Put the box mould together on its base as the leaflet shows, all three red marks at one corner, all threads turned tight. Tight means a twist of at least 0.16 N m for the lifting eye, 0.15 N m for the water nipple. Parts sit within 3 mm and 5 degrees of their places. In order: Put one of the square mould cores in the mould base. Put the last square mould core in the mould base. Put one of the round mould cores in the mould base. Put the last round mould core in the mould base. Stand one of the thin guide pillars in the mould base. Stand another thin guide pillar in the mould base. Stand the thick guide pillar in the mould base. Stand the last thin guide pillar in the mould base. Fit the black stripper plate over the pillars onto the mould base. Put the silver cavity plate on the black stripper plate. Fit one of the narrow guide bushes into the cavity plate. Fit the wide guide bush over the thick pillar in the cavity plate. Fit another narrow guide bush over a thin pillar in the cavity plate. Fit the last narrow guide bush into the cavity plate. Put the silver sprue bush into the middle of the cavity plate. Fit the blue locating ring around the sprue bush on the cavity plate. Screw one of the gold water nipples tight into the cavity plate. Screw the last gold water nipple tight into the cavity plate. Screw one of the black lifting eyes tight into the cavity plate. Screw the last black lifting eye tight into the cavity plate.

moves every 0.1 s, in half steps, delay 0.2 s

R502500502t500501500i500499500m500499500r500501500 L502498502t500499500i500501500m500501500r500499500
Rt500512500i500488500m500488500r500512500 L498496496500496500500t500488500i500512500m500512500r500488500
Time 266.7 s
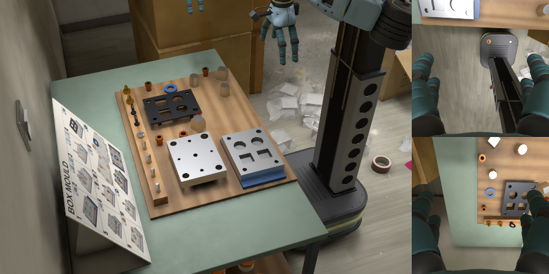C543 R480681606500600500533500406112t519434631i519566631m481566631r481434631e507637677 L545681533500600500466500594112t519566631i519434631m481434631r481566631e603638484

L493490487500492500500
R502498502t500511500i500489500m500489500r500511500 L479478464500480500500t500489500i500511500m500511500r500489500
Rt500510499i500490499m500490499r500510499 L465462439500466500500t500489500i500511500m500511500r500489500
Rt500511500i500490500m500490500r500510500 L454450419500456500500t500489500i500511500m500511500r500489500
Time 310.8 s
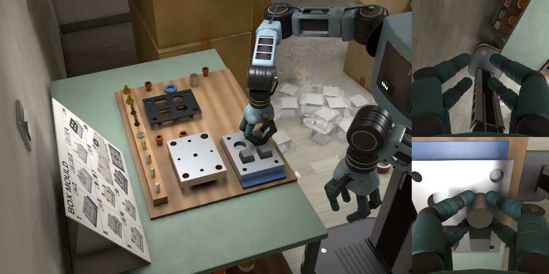C543 R531744506500600500595500530012t520486630i519514630m481512630r481487630e552688580 L569699404500600500435500576022t519519631i519481631m481481631r481518631e636666374

Rt499496500i500504500m500504500r500497500
hold
Rr500499500
Ri500500499
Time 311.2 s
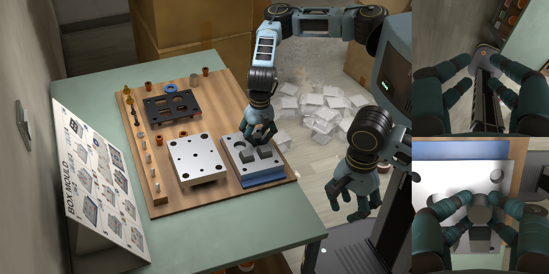C543 R531744506500600500595500530021t519481630i519519630m481516630r481483630e552688580 L569699404500600500435500576022t519519631i519481631m481481631r481518631e636666374

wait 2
R502486502r500500499
R502470502
R502442502i500500501r500500499
R502420500i500501501m500502500r500498500
R502410500t500499500i500502501m500503500r500497501
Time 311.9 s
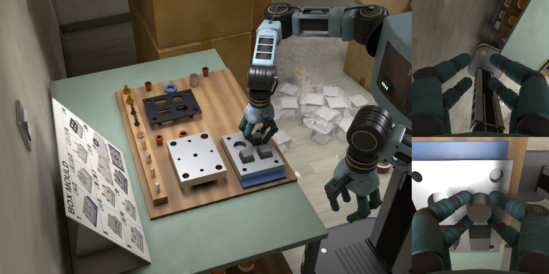C543 R531742506500600500595500530021t519481630i519518629m481517630r481483629e552687580 L569699404500600500435500576022t519519631i519481631m481481631r481518631e636666374

R502412500t500496501i500504501m500506501r500494502
R502430502i500504501
R502450502t500496501i500504501m500504501
R500472502
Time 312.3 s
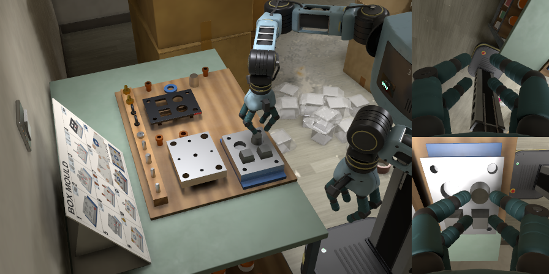C543 R531728506500600500596500530025t519479630i519520630m481520630r481480630e551682579 L569699404500600500435500576022t519519631i519481631m481481631r481518631e636666374

hold
Rm500501500r500499500
hold
hold
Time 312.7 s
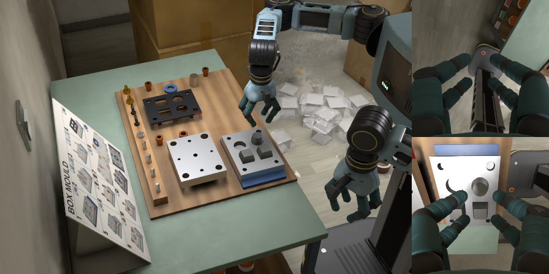C543 R531723506500600500596500530030t519477631i519523631m481523631r481477631e551680579 L569699404500600500435500576022t519519631i519481631m481481631r481518631e636666374

B503499504
B513495514
B526489528
B537485539
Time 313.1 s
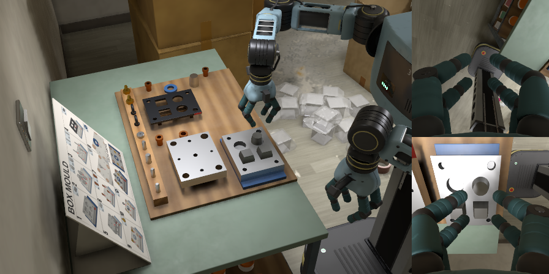C543 R529723505500600500595500531030t519477631i519523631m481523631r481477631e547680577 L570699403500600500434500575022t519519631i519481631m481481631r481518631e636666374

B543484545
B542485544
B535487538
B523491526
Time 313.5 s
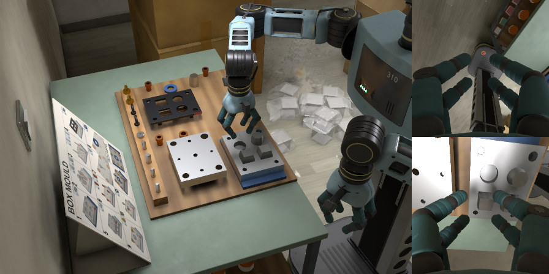C543 R510724491500600500591499543030t519477631i519523631m481523631r481477631e521681565 L562700395501600500425501567022t519519631i519481631m481481631r481518631e634666374

B510496511
hold
hold
hold
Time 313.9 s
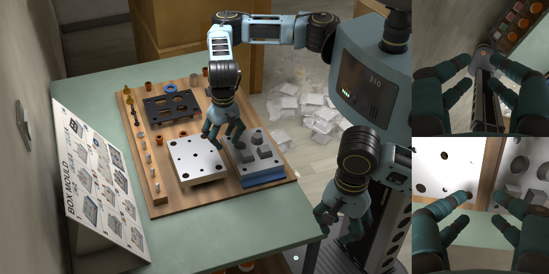C543 R506723485500600500588500547030t519477631i519523631m481523631r481477631e512680560 L562699391500600500422500563022t519519631i519481631m481481631r481518631e634666374

hold
hold
hold
hold
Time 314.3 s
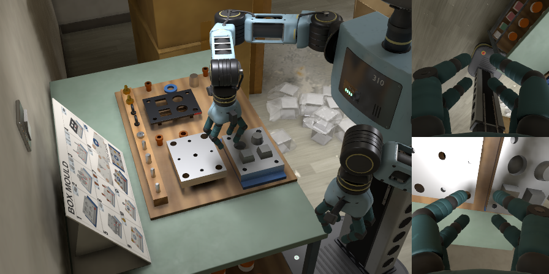C543 R505723485500600500589500547030t519477631i519523631m481523631r481477631e512680560 L562700391501600500422500563022t519519631i519481631m481481631r481518631e633666374

hold
hold
hold
hold
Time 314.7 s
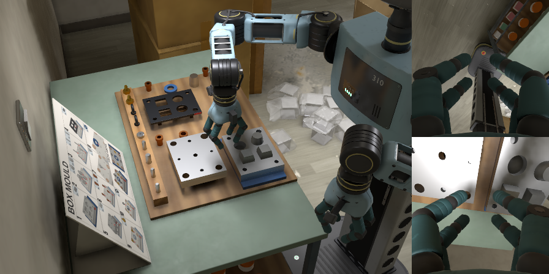C543 R506723485500600500588500547030t519477631i519523631m481523631r481477631e512680560 L562699391500600500422500563022t519519631i519481631m481481631r481518631e633666374

hold
R492506549500502500500
R479512596500504500500
R470518635500506500500
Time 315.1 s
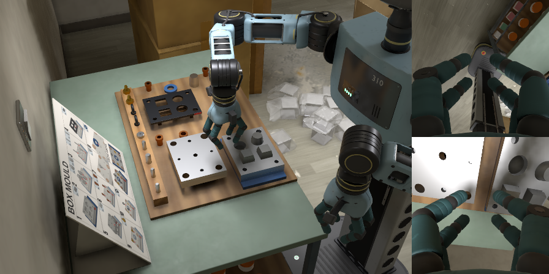C543 R505723486500600500588500547030t519477631i519523631m481523631r481477631e512681561 L562699391500600500422500563022t519519631i519481631m481481631r481518631e633666374

R467518649500506500500
R468520653500506500500
R468520651500508500500
R468520651502508500500
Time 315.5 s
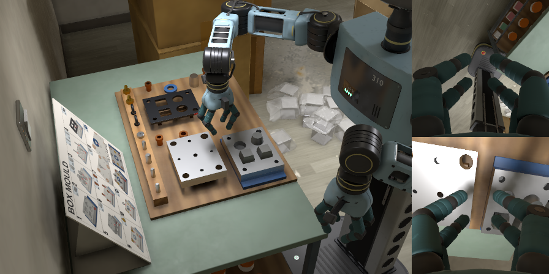C543 R500726508500600499590501544030t519477631i519523631m481523631r481477631e520681581 L562699391500600500422500563022t519519631i519481631m481481631r481518631e633666374

R467518649502508500500
R468518651502506500500
R468518651502506500500
R468520651502506500500
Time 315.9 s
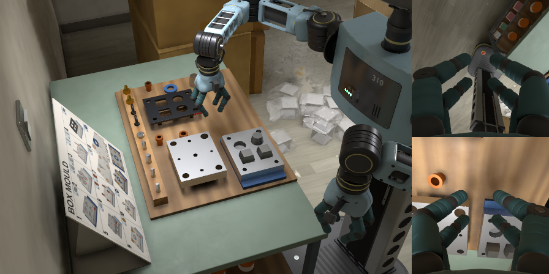C543 R494730532500600499592500540030t519477631i519523631m481523631r481477631e534679598 L562699391500600500422500563022t519519631i519481631m481481631r481518631e633666374

R468520651502508500500
R467518649502508502500
R467518649502508502500
R467518649500506502500e546494525
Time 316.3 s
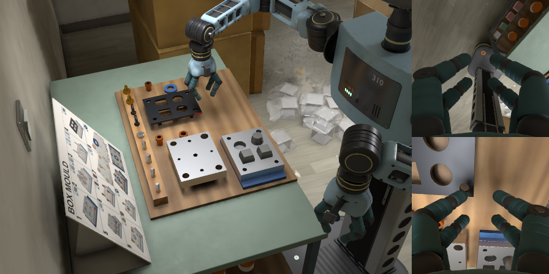C543 R489733556501600499593500536031t519477631i519523631m481523631r481477631e546676606 L562699391500600500422500563022t519519631i519481631m481481631r481518631e633666374

R469520647500506500500
R472526637500506502500
R475530622502506502500
R481528596
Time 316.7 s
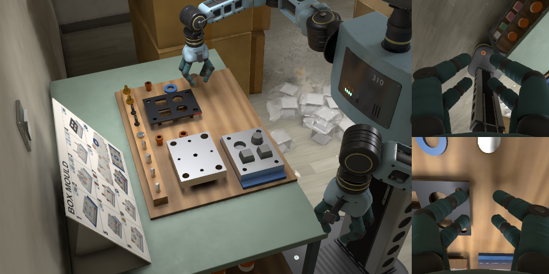C543 R483737580501600499594500533031t519476631i519523631m481523631r481477631e553675610 L562699391500600500422500563022t519519631i519481631m481481631r481518631e633666374

R485522569
R493514539
R497508518
hold
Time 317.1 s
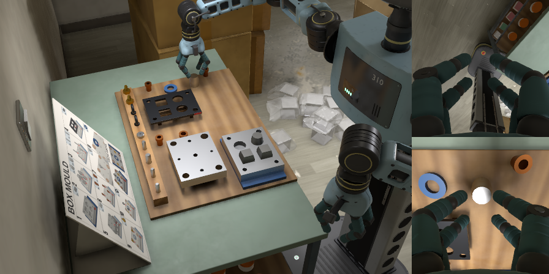C543 R480741593500600499595500531031t519476631i519523631m481523631r481477631e554675610 L562699391500600500422500563022t519519631i519481631m481481631r481518631e633666374

hold
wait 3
R502498498
R504498496
hold
